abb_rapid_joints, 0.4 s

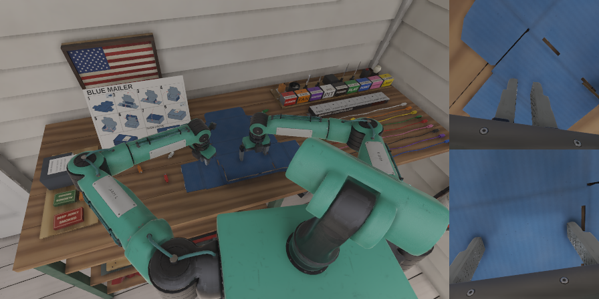R joints 83 24 -96 91 82 -81 59, 600 -59 15, 2 0 -100, 17 -99 0, 106. L joints 85 42 -95 106 81 -77 17, 572 166 46, 9 -8 -99, -74 -67 -1, 18. Torso joints 632. Base. Camera -65 179 893, 63 -10 -77, -13 -99 2
T_ROB_R: MoveAbsJ [82.6,23.6,-95.9,91.1,81.7,-80.7,58.8], vmax, fine, tool0;
T_ROB_R: g_MoveTo 106.2;
T_ROB_L: MoveAbsJ [84.7,42.4,-95.0,106.4,81.0,-76.8,17.1], vmax, fine, tool0;
T_ROB_L: g_MoveTo 17.8;
Set_torso [632.0];
Set_base [0.0,0.0,0.0];

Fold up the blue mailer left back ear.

T_ROB_R: MoveAbsJ [81.7,22.8,-97.3,90.4,80.1,-80.2,59.0], vmax, fine, tool0;
T_ROB_R: g_MoveTo 107.0;
T_ROB_L: MoveAbsJ [84.1,40.2,-94.2,94.8,83.6,-81.3,41.9], vmax, fine, tool0;
T_ROB_L: g_MoveTo 0.0;
Set_torso [631.0];
Set_base [0.0,0.1,0.0];
